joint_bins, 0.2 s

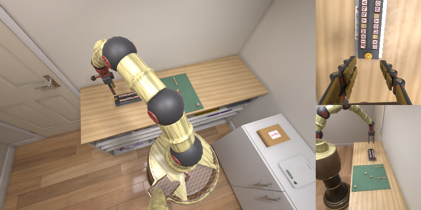R joints -5 35 28 70 0 46 111, 712 55 181, 1 -1 -100, -96 28 -1, 53. Torso joints 402. Base. Camera 32 153 1015, 38 -30 -88, -62 -79 0

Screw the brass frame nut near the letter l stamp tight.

133 123 128 132 127 130 134 180 128 128 128 128
